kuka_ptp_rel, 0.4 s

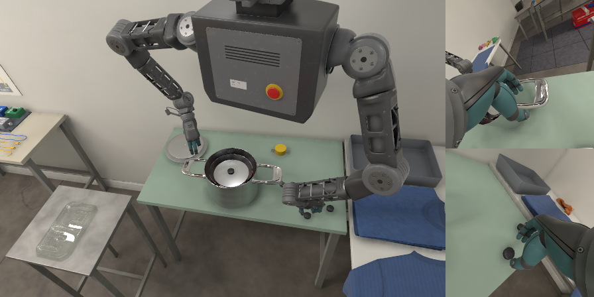R joints -20 29 -76 82 -44 -78 144, 31 -184 55, 0 1 -100, 73 -68 -1, 49, tips 15 15 124, 24 79 125, 6 79 125, -10 40 66. L joints -44 85 -31 113 -87 40 51, 36 385 217, 1 2 -100, 71 71 2, 47, tips 15 -16 124, 24 -78 125, 7 -78 125, -10 -41 66. Torso joints 687. Base. Camera -692 -292 1171, 58 40 -71, 47 -87 -11

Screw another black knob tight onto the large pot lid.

R: PTP_REL {A1 0.08, A2 -0.58, A3 0.29, A4 -0.77, A5 0.09, A6 0.13, A7 0.48}
R: GRIP(49.2)
L: PTP_REL {A1 -0.13, A2 0.65, A3 -0.02, A4 -0.16, A5 1.05, A6 -0.32, A7 -0.79}
L: GRIP(46.9)
